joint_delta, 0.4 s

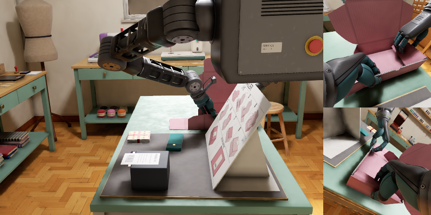R joints 44 36 -62 86 78 -59 -47, 522 -106 876, 1 -6 -100, 15 99 -5, 35, tips 14 20 124, 21 68 125, 4 71 123, -12 69 122. L joints 64 47 -101 108 39 -37 89, 459 63 873, -22 -44 -87, -98 10 20, 0, tips 16 -41 124, 22 -53 125, 5 -55 125, -13 -56 121. Torso joints 441. Base. Camera -870 339 1362, 95 -3 -31, -4 -100 -3

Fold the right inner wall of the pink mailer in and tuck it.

R533463437464428458562495t501508499i500501500m500500502r500499500 L497500500503497497503500t504474487i498515493m500505498r500502500 T499 B500500500
